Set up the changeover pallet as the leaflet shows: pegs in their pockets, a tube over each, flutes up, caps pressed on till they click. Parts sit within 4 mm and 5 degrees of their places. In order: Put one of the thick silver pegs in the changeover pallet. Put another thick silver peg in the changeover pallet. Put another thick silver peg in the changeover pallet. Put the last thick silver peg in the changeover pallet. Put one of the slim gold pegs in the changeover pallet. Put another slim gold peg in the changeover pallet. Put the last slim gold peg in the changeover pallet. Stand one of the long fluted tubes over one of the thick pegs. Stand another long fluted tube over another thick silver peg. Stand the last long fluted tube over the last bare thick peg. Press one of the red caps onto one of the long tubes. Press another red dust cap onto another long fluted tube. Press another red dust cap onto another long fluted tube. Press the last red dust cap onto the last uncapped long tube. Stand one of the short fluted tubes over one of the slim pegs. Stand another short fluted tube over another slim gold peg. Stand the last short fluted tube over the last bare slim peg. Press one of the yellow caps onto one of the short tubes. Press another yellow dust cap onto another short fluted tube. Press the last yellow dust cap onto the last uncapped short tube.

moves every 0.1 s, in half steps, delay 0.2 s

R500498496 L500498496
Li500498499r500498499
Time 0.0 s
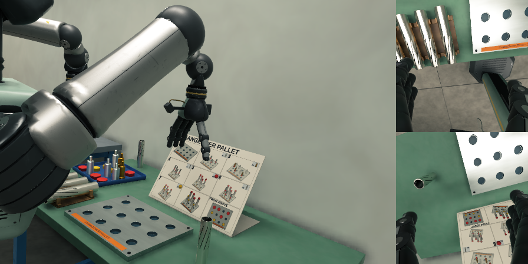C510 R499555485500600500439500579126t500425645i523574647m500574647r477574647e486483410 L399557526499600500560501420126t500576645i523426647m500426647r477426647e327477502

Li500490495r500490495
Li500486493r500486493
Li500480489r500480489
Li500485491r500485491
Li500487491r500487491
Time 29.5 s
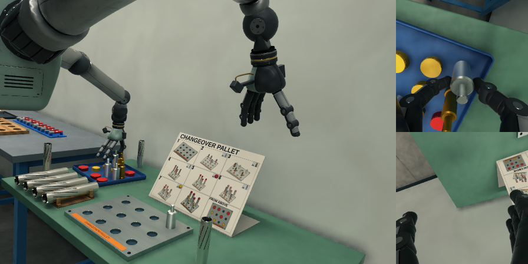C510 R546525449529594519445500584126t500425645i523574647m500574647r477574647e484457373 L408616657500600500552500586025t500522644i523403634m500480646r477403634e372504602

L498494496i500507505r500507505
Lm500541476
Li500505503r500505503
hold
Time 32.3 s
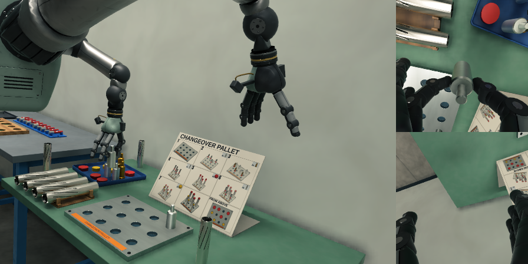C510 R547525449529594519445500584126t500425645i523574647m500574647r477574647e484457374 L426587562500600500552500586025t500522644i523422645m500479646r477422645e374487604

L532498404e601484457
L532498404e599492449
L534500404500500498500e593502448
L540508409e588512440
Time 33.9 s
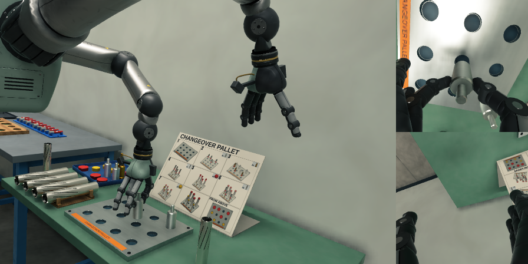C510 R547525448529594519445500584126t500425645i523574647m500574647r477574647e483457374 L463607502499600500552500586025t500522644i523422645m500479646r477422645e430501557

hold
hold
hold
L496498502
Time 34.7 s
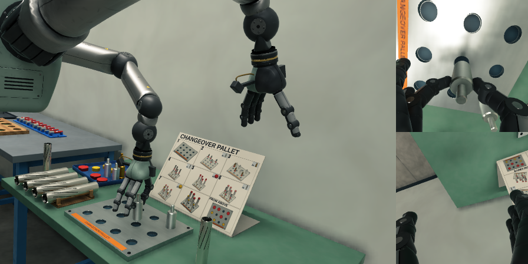C510 R547525449529594519445500584126t500425645i523574647m500574647r477574647e483457374 L463607502500600500552500586025t500522644i523422645m500479646r477422645e430501557

hold
L496510500498502502500
L496520500498502504500
L496520500498500504500
L498514500
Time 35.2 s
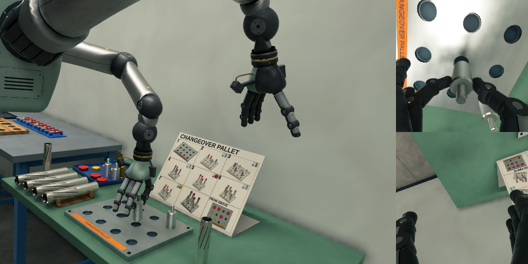C510 R547525448529594519445500584126t500425645i523574647m500574647r477574647e483457374 L463609502498600499552501585025t500522644i523422645m500479646r477422645e430503557

L498512500
L496512500
L496512500
L496510500
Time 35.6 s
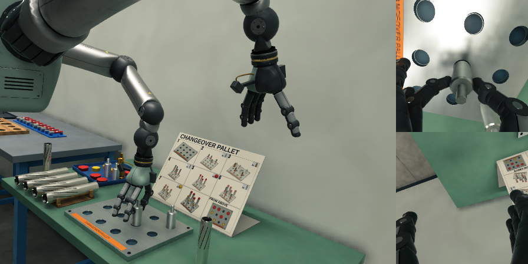C510 R547525448529594519445500584126t500425645i523574647m500574647r477574647e483457374 L463613502497600499552503585025t500522644i523422645m500479646r477422645e430505556

hold
hold
Lt500479491m500533484
Lt500493498m500512497
Lt500501500m500500501
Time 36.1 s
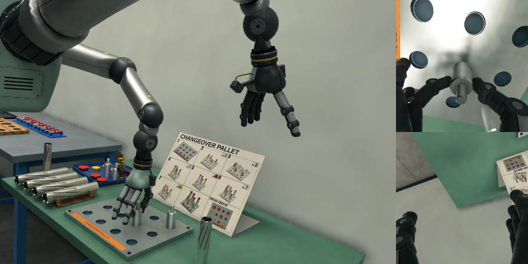C510 R547525448529594519445500584126t500425645i523574647m500574647r477574647e483457374 L463615502497600499552503585026t500522644i523422645m500479646r477422645e430506556

Lm500499500
hold
L498496500t500501500m500500499
L496478502t500503500m500498500
L494460506t500508500i500492496m500494500r500492496
L489446519500506500500t500508500i500486492m500492500r500486492
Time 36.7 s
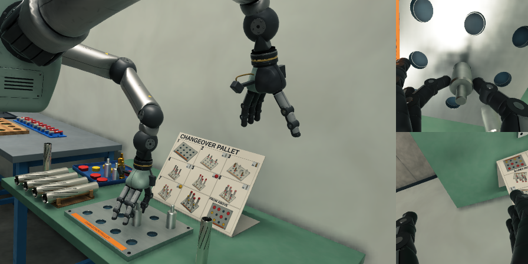C510 R547525448529594519445500584126t500425645i523574647m500574647r477574647e483457374 L463614502497600499552503585030t500524644i523422645m500477646r477422645e430505556

L484434535500510500500i500484491m500495500r500484491
L475434554500516500500i500485490r500485490
L470436568500520500500t500501501i500489491r500489491
L465444578500522500500i500493494r500492494e458446565
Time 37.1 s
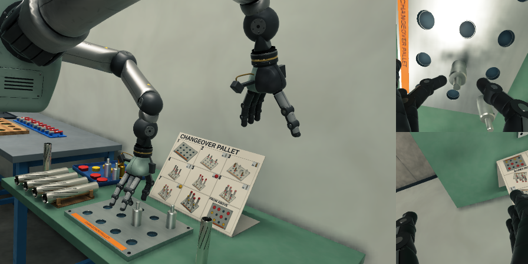C510 R547525448529594519445500584126t500425645i523574647m500574647r477574647e483457374 L461602508497600499557502582044t500531644i523407637m500470646r477407637e426496565

L463454581500522500500i500495496e450452565
L462466587500522500500e442464564
L462478591500522500500i500499499r500499499e438472560
L460486595500522500500
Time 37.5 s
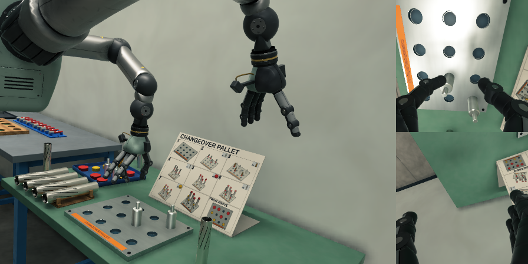C510 R547525449529594519445500584126t500425645i523574647m500574647r477574647e483458374 L453590525498600499570502572045t500532645i523398630m500470646r477398630e415486580

L460494595500522500500
L460500593500522500500i500497497
L460500593502522500500i500497497
L458500595502522500500i500497497
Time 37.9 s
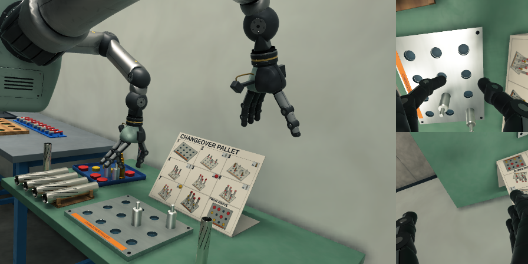C510 R547525449529594519445500584126t500425645i523574647m500574647r477574647e483457374 L445588545499600499581502559045t500532645i523401632m500470646r477398629e399482593

L458498593500520500500e428486533
L458498595500520500500i500497498
L458500593502522500500m500499500
L460502591500522500500i500496497
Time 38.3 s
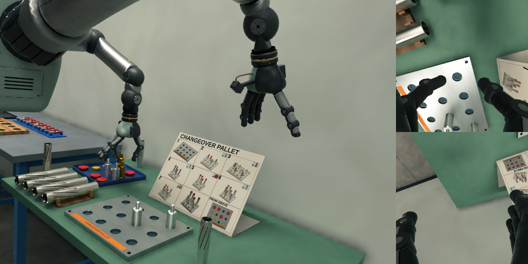C510 R547525449529594519445500584126t500425645i523574647m500574647r477574647e483457374 L437588566499600499589501545045t500532645i523401632m500470646r477398629e382479601

L460506593500522500500i500498498e431516519
L458512593502522500500e437522514
L460518591502522500500
L465526580500520500500i500498498e460524507
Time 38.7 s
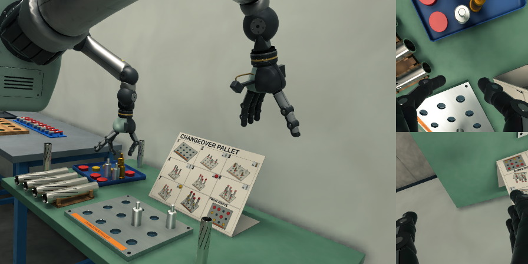C510 R547525449529594519445500584126t500425645i523574647m500574647r477574647e483457374 L429590586500600500596500529046t500532645i523398630m500469646r477398629e366482605

L470532566500516500500i500497497e474530504
L481536541502510500500
L491532515
L496518500
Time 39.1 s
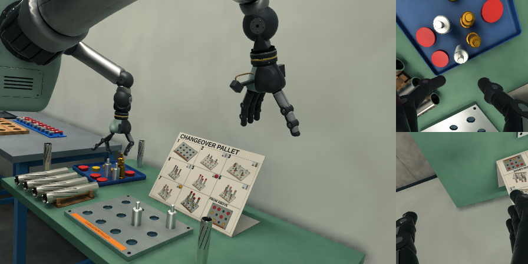C510 R546525449529594519445500584126t500425645i523574647m500574647r477574647e484457374 L422596603500600500599500516046t500532645i523400631m500469646r477398629e359487606

L498504498
hold
hold
hold
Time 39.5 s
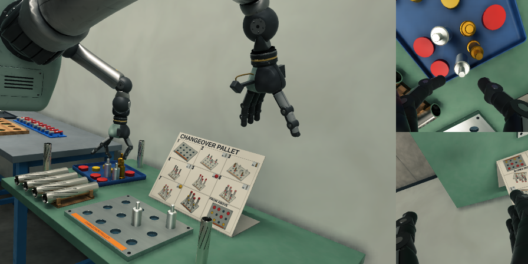C510 R547525449529594519445500584126t500425645i523574647m500574647r477574647e483457374 L422600604500600500599500515046t500532645i523400631m500469646r477398629e360488606

hold
L500518498
L500540496
L498550496
L498550498
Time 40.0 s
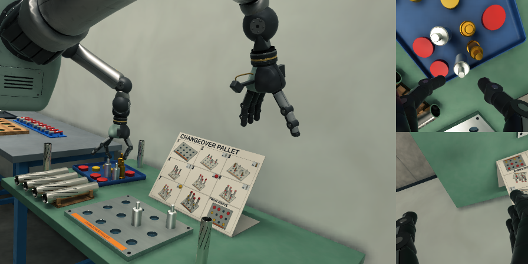C510 R546525449529594519445500584126t500425645i523574647m500574647r477574647e484457374 L422603604500600500599500515046t500532645i523400631m500469646r477398629e361490606

L498546500
L498536498t500498500i500498498m500501500
L498518498t500494500m500505500
L498506498t500491500m500508501
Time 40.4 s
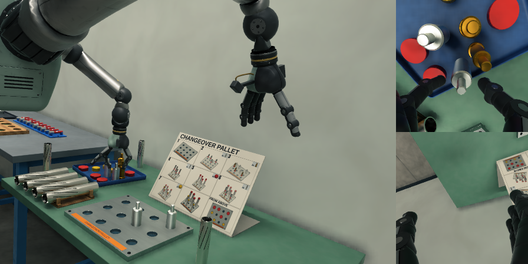C510 R547525449529594519445500584126t500425645i523574647m500574647r477574647e483457374 L422613604500600500599500515046t500532645i523400631m500469646r477398629e365495605

L498500500t500489500m500510501
Lt500495500i500497497m500511500
Lt500494500m500506500
Lt500494498m500510497
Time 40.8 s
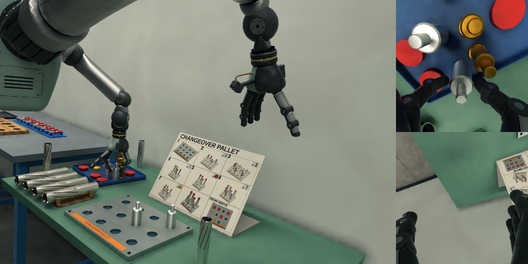C510 R546525449529594519445500584126t500425645i523574647m500574647r477574647e483457374 L422615604500600500599500515029t500523645i523401632m500477647r477398629e365496605

Lt500482493i500499499m500526488r500504504
Lt500473487i500503502m500540478r500506505
L500496498t500473487i500505504m500539478r500506505
L500480496t500472486i500505504m500541476r500506505
L503462490t500472486i500503502m500543475r500506505
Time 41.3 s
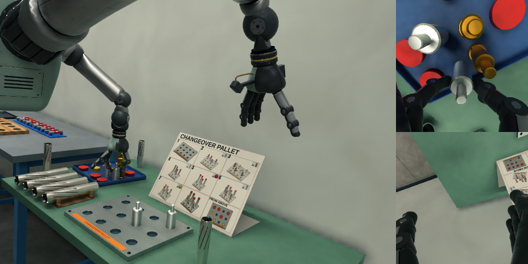C510 R547525449529594519445500584126t500425645i523574647m500574647r477574647e483457374 L422615604500600500599500515025t500521645i523405636m500479647r477402633e365496605

L512452471t500471486i500502502m500544474r500507505
L525452450i500502501
L538460431498500500500
L543472419i500501501r500504503
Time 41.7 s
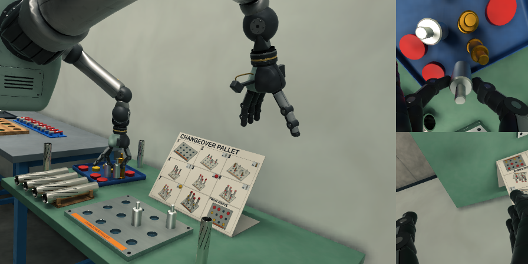C510 R546525449529594519445500584126t500425645i523574647m500574647r477574647e483457374 L424608599500600500599500515025t500521644i523409639m500479647r477409639e365492605

L545484415r500505503
L544492413r500504502
L544496411r500500499
L544498413r500501500
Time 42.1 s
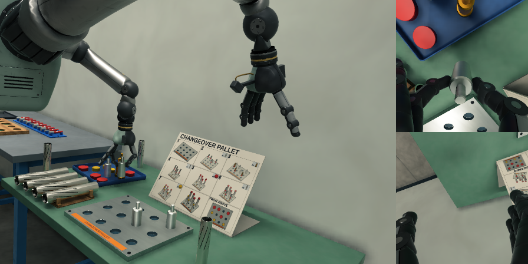C510 R547525449529594519445500584126t500425645i523574647m500574647r477574647e484457374 L434602582500600500599500515024t500521644i523413641m500479647r477414642e377493603

L546498411r500504502e576510469
L544498413r500506503e576504465
L545498415500500498500
L545498415
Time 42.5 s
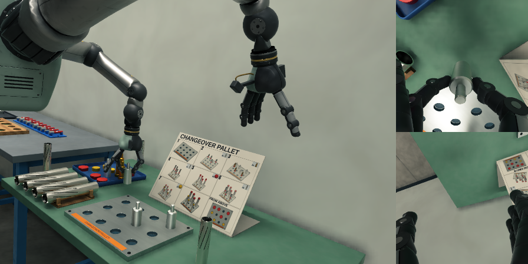C510 R547525449529594519445500584126t500425645i523574647m500574647r477574647e483457374 L444602562499600500599501515024t500521644i523412641m500479647r477417643e393495596

L544496413r500503501
L544498413
L541504419
L535508428
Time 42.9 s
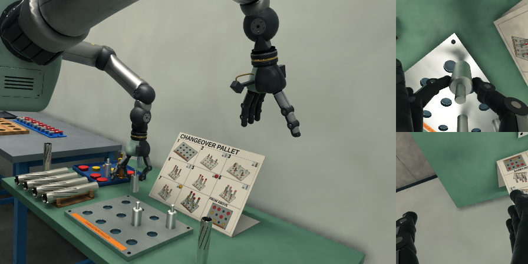C510 R547525448529594519445500584126t500425645i523574647m500574647r477574647e483457374 L454602543500600500599500515024t500521644i523412641m500479647r477422645e408498586

L521518457
L507524482
L498516498
hold
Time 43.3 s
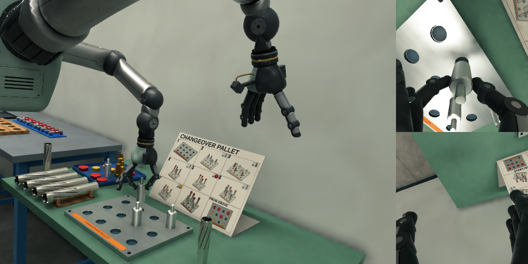C510 R547525448529594519445500584126t500425645i523574647m500574647r477574647e483457374 L461606531499600500599501515024t500521644i523412641m500479647r477423645e416502577

hold
L498498500
L498500500
L498510500500500502500
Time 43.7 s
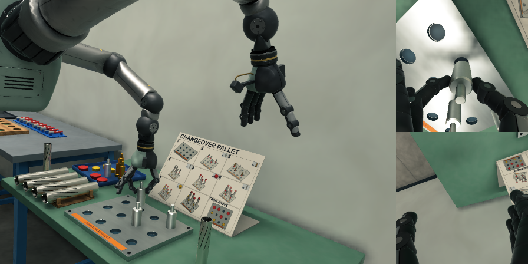C510 R547525449529594519445500584126t500425645i523574647m500574647r477574647e483457374 L461607531500600500599500515024t500521644i523412641m500479647r477423645e416502577

L498520498502500504500e515510481
L498520498502500504500e515510481
L498514500e509508487
L496512500e504506494
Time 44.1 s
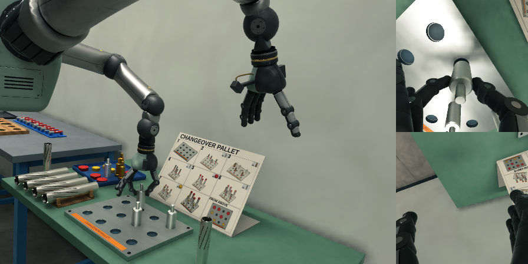C510 R547525448529594519445500584126t500425645i523574647m500574647r477574647e483457374 L461611530498600501599502515024t500521644i523412641m500479647r477423645e418504575

L496512500
L496512500
L498510500
L498506500
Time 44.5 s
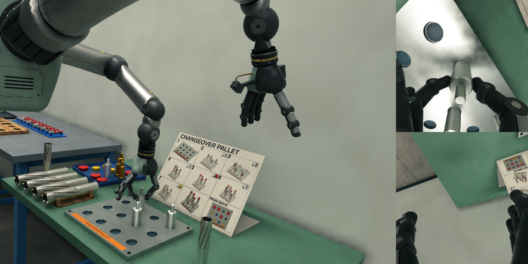C510 R547525448529594519445500584126t500425645i523574647m500574647r477574647e483457374 L461614530497600501599503515024t500521644i523412641m500479647r477423645e418506574

hold
hold
hold
Lt500485494i500499500m500525490
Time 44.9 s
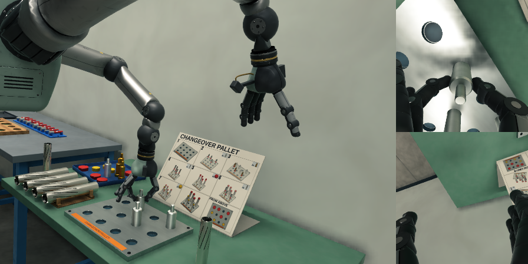C510 R547525448529594519445500584126t500425645i523574647m500574647r477574647e484457374 L461615530497600501599503515024t500521644i523412641m500479647r477423645e419506574

L498500500t500501500m500501500
Lm500500501
Li500500501m500500499
L496500500500500500500t500501500i500502501m500500499
L496496500i500501501m500500499
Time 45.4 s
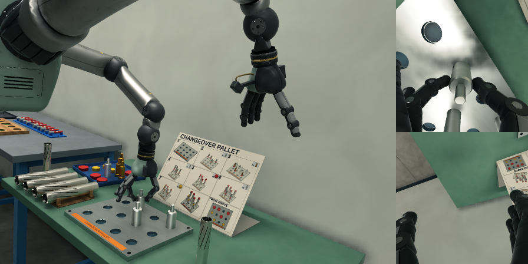C510 R547525448529594519445500584126t500425645i523574647m500574647r477574647e484457374 L461615530497600501599503515029t500522644i523412640m500476648r477423645e419506574

L494478504t500505500i500499499m500497500r500498499
L491458511t500510500i500491494m500492500r500488494
L480450529500506500500t500510500i500486490m500494500r500483491
L465450552500514500500t500506500r500484490
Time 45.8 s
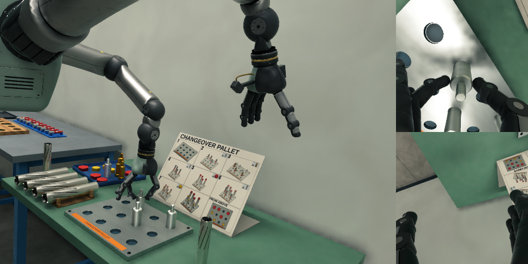C510 R547525448529594519445500584126t500425645i523574647m500574647r477574647e483457374 L461610531497600501599503515036t500527645i523414642m500473647r477419644e418503575

L455458571498518500500t500502500i500494495r500487491
L447466584498520500500i500496496r500491493
L444468590500520500500i500495495r500494495
L444470588500520500500
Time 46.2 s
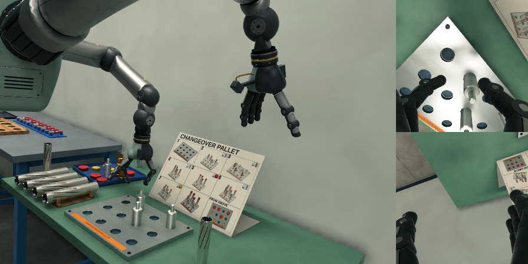C510 R547525449529594519445500584126t500425645i523574647m500574647r477574647e483457374 L452601546498600501600502503045t500532645i523403634m500469647r477400632e406495588

L444474590500522502500i500496497r500499499
L444478588500522502500r500497497e424470539
L442482592500520500500e418470535
L444486590498520500500
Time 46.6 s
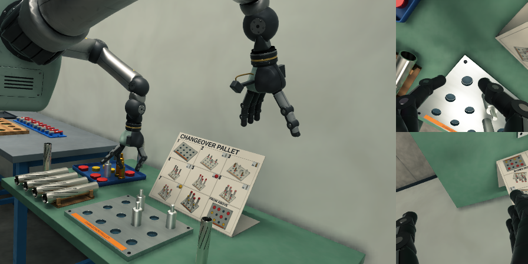C510 R547525448529594519445500584126t500425645i523574647m500574647r477574647e483457373 L440595565498600501599502486045t500532645i523397629m500469647r477400632e388488599

L442490590498520500500
L442492590500520500500
L442494592500522500500
L442498592500522500500
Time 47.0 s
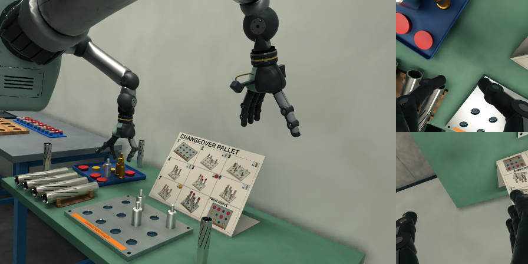C510 R547525449529594519445500584126t500425645i523574647m500574647r477574647e483457374 L428593585499600500596501471045t500532645i523397629m500469647r477400631e369485605

L442500590500520500500
L444500588502520500500e440512502
L447506584502520500500
L451514573500518500500
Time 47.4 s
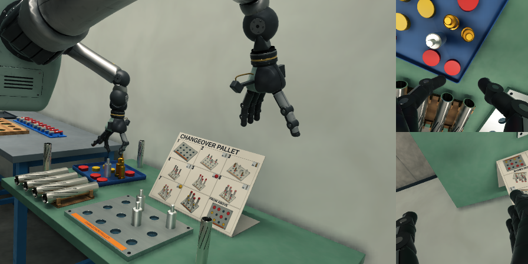C510 R546525449529594519445500584126t500425645i523574647m500574647r477574647e483457374 L416593605500600500590500456045t500532645i523397629m500469647r477400631e352486606

L469524546500512500500
L485532519
L496520502
L500504498
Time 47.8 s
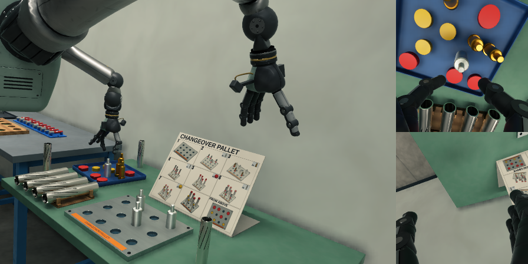C510 R546525449529594519445500584126t500425645i523574647m500574647r477574647e483457374 L409599616500600500585500448046t500532645i523397629m500469647r477400631e348488606

hold
hold
hold
hold
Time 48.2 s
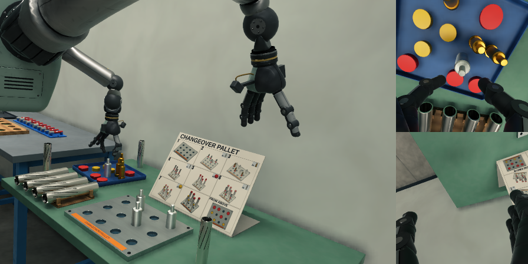C510 R547525449529594519445500584126t500425645i523574647m500574647r477574647e483457374 L409599616500600500585500448046t500532645i523397629m500469647r477400631e348489606

L500520500
L502540498
L500550498
L500552498e518532499
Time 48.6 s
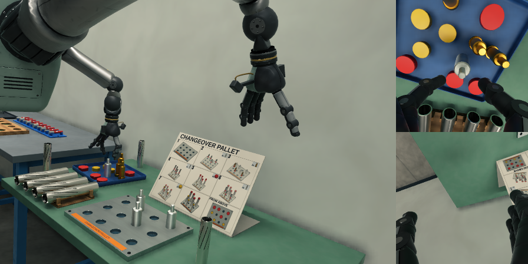C510 R546525449529594519445500584126t500425645i523574647m500574647r477574647e483457374 L409604616500600500585500448046t500532645i523397629m500469647r477400631e350491606

L498546496e516534499
L496536498t500499500m500502500r500498498
L500518500t500495500m500506500
L498506498t500492500m500509500
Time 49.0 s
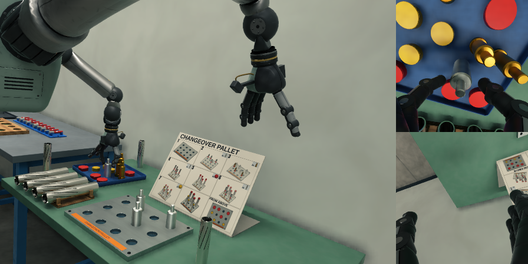C510 R547525449529594519445500584126t500425645i523574647m500574647r477574647e483457374 L410614616500600500585500448045t500532645i523397629m500470647r477400632e353496606

Lt500489500m500511500r500497497
Lt500489500m500506500
Lt500499499m500505498r500497497
Lt500490496i500503502m500521491r500499499
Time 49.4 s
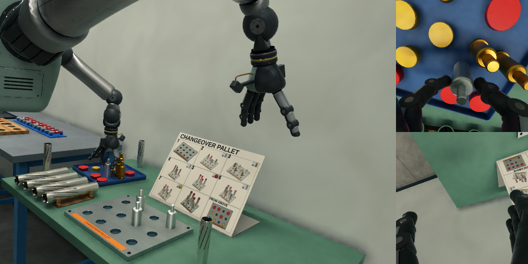C510 R546525449529594519445500584126t500425645i523574647m500574647r477574647e483457374 L410615616500600500585500448029t500524645i523397629m500477647r477401632e353497606

Lt500480491i500505505m500537481r500502501
Lt500473487i500506505m500541476r500504503
Lt500473487i500506505m500539478r500505504
Lt500471487i500506505m500540477r500503502
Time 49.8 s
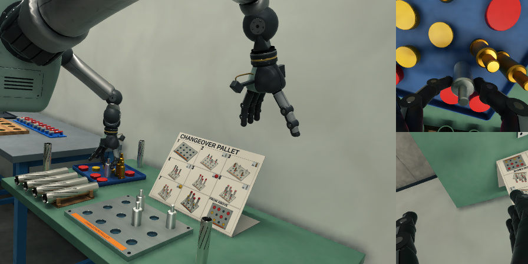C510 R546525449529594519445500584126t500425645i523574647m500574647r477574647e483457374 L409615616500600500585500448025t500524644i523402633m500481646r477406636e353497606

Li500507505r500502501
L500496496i500507505r500502501
Lr500504502
Li500504503r500506503
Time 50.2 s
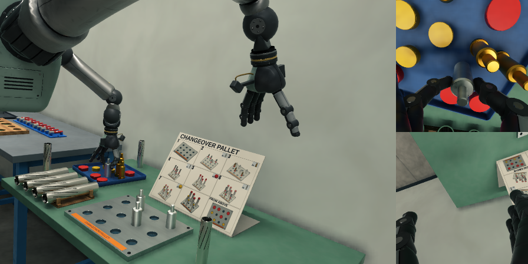C510 R546525449529594519445500584126t500425645i523574647m500574647r477574647e483457374 L410615616500600500585500448025t500523644i523409639m500481646r477410639e353497606

hold
Li500501500r500506503
L500486496i500499499r500506503
L501468492
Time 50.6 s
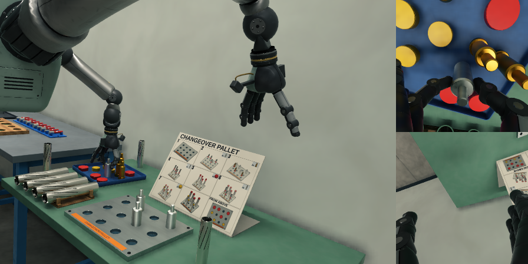C510 R546525449529594519445500584126t500425645i523574647m500574647r477574647e483457374 L410615616500600500585500448025t500523644i523413641m500481646r477416642e353497606

L510458475
L525462446
L537472423
L546484409
